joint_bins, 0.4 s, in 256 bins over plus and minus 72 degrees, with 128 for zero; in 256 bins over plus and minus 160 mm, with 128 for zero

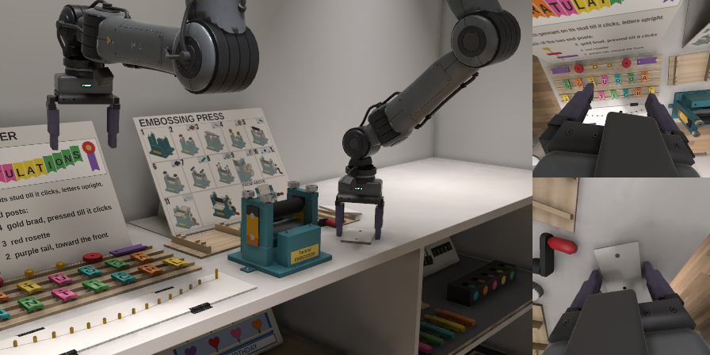R joints -31 6 6 88 -14 -56 69, 178 -309 14, 0 0 -100, -87 -50 0, 77. L joints -9 0 1 112 -2 -97 -15, 400 246 253, 10 0 -99, -29 -96 -3, 94. Torso joints 786. Base. Camera -635 790 413, 70 -69 -20, -70 -71 1

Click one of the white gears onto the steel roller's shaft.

126 128 128 134 127 123 128 154 128 128 128 128 128 128 128 255 128 128 128 128
